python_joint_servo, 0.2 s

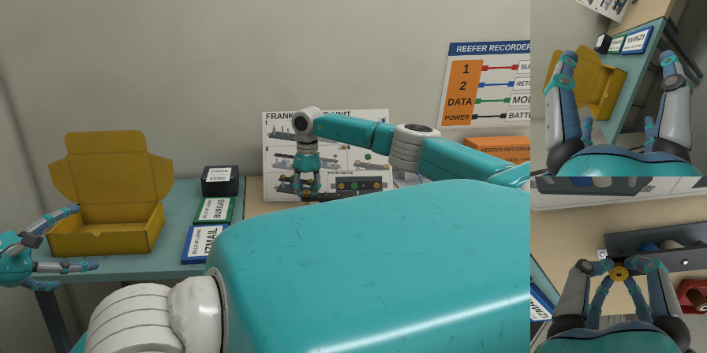R joints 90 25 -67 42 -95 94 13, 619 -153 79, 1 0 -100, -93 -36 -1, 24, tips 0 -18 124, 20 0 123, 0 19 124, -19 0 124. L joints 2 42 48 123 -82 88 -129, 373 426 182, 69 -62 -37, -71 -68 -19, 126, tips 0 73 123, 73 0 123, 0 -73 123, -73 0 123. Torso joints 399. Base. Camera -232 238 532, 88 -27 -40, -31 -95 -3
right.servo_j([1.564, 0.439, -1.162, 0.732, -1.659, 1.632, 0.221])
right.gripper.move(0.024)
right.move_thumb(0.000, -0.018, 0.124)
right.move_index(0.020, 0.000, 0.123)
right.move_middle(0.000, 0.019, 0.124)
right.move_ring(-0.019, 0.000, 0.124)
left.servo_j([0.030, 0.732, 0.832, 2.148, -1.428, 1.532, -2.245])
left.gripper.move(0.126)
left.move_thumb(0.000, 0.073, 0.123)
left.move_index(0.073, 0.000, 0.123)
left.move_middle(0.000, -0.073, 0.123)
left.move_ring(-0.073, 0.000, 0.123)
torso.move(0.399)
base.move(0.000, 0.000, 0.000)

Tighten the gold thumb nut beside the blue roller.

right.servo_j([1.546, 0.423, -1.099, 0.719, -1.720, 1.658, 0.692])
right.gripper.move(0.007)
right.move_thumb(0.000, -0.010, 0.120)
right.move_index(0.006, 0.000, 0.118)
right.move_middle(0.000, 0.008, 0.118)
right.move_ring(-0.006, 0.000, 0.117)
left.servo_j([0.029, 0.730, 0.832, 2.148, -1.429, 1.532, -2.246])
